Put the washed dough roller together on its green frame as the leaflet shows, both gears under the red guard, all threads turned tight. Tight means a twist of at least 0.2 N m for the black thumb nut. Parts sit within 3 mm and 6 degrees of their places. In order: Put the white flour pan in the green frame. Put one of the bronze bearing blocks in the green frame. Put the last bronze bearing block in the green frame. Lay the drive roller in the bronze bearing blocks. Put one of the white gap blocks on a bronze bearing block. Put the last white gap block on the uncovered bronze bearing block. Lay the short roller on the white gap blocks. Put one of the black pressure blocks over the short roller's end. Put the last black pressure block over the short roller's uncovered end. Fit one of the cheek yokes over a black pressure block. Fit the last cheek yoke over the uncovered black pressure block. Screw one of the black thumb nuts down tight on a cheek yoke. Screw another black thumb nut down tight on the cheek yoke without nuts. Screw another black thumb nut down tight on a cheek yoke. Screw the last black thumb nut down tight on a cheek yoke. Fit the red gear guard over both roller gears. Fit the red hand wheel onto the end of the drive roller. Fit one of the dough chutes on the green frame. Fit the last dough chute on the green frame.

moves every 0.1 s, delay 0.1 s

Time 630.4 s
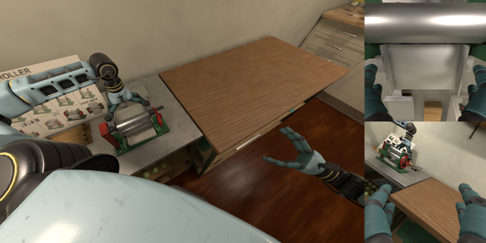C556 R589607295421501561554455571112t518435631i519565631m481565631r481435631e624557203 L437613341500600500413500450112t519582621i519417621m481417621r481582621e384554286 E523556

L499461501500503500500
L500457504499506500500
L499465510499514500500
L498479517499521500500
L496492525500531500500
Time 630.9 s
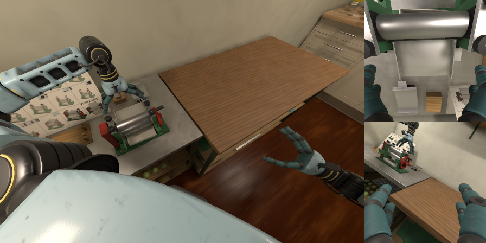C556 R589607295421501561554455571112t518435631i519565631m481565631r481435631e624557203 L437600343500600500410500456112t519584620i519416620m481415620r481584620e385553287 E523556

L496501531500538500500
L495505534501544500500
L495507536501547500500
L495508535501548500500
L495508534501548500500
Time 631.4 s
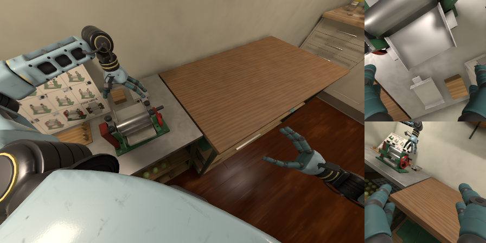C556 R589607295421501561554455571112t518435631i519565631m481565631r481435631e624557203 L436599354500600499400500505112t519584620i519416620m481415620r481584620e389549294 E523556

L495509533501548500500
L495509531502548500500e515492518
L495508530502548500500
L496508529502548500500
L496507528502548501500
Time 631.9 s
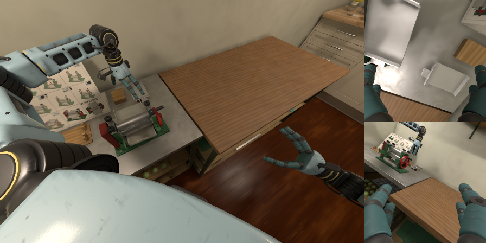C556 R589607295421501561554455571112t518435631i519565631m481565631r481435631e624557203 L434603367501600499424501565112t519584620i519416620m481415620r481584620e394547302 E523556

L496508526501548501500
L496508525501548501500
L496508523501548500500
L497508522501548500500
L497508521501548500500
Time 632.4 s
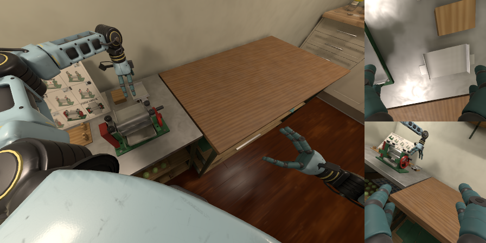C556 R589607295421501561554455571112t518435631i519565631m481565631r481435631e624557203 L432606378500600499480501598112t519584620i519416620m481415620r481584620e401545309 E523556

L497509519501548500500
L497508518501548500500e516500512
L497508516501548500500e515500511
L497508515502547500500e513501509
L498508514501548500500e515503510
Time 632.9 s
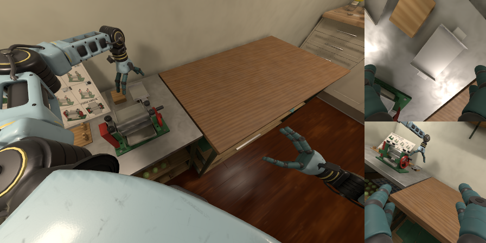C556 R588607295421501561554455571112t518435631i519565631m481565631r481435631e624557203 L431609386500600499545501589112t519584620i519416620m481415620r481584620e407546314 E523556

L498508512501548500500e514504510
L499507511501548500500
L499507509501548500500
L498508508501548500500
L499508506501548500500
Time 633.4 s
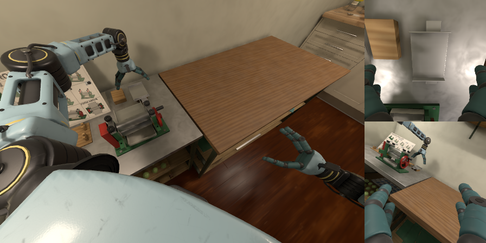C556 R588607295421501561554455571112t518435631i519565631m481565631r481435631e624557203 L431613391500600500590500543112t519584620i519416620m481415620r481584620e412547318 E523556

L499508505501548500500
L499508504501548500500
L499508503500548500500
L499508501500547500500
L500508500500547500500
